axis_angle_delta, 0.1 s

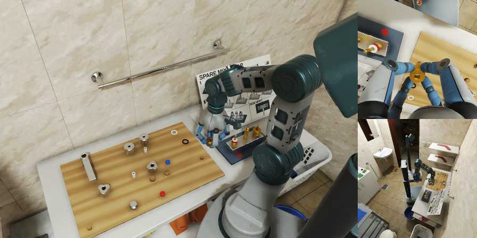R 284 -266 132, 0 1 -100, 84 54 1, 28, tips 0 -23 157, 23 0 157, 0 24 157, -24 0 157. Base. Camera 55 463 916, 34 -66 -67, -88 -47 2

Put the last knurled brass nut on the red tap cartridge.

position: -2.9 -4.5 0.9; rotation: -0.44 0.06 0.90 1.1; gripper: 1.3; thumb: 0.0 1.5 -0.7; index: -2.2 0.0 -1.2; middle: 0.0 -2.2 -1.2; ring: 2.0 0.0 -1.1
base: 0.0 0.0 0.0
